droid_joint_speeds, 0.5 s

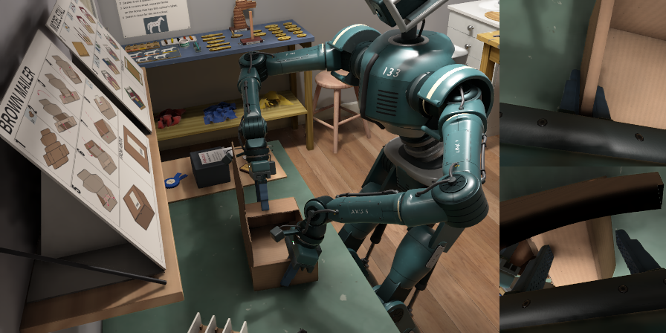R joints 85 29 -101 99 85 -52 84, 468 -6 88, 12 42 -90, -20 -88 -43, 82. L joints 77 52 -103 105 54 -52 52, 511 222 23, 43 -10 -90, -25 -97 -1, 9. Torso joints 372. Base. Camera 850 1035 884, -28 -81 -52, -93 37 -9

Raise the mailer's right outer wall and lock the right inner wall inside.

[0.08, -0.26, -0.16, 0.03, -0.46, -0.21, 0.53, 0.45, 0.00, 0.00, 0.00, 0.00, 0.00, 0.00, 0.00, 0.94, 0.000, 0.000, 0.000, 0.000]
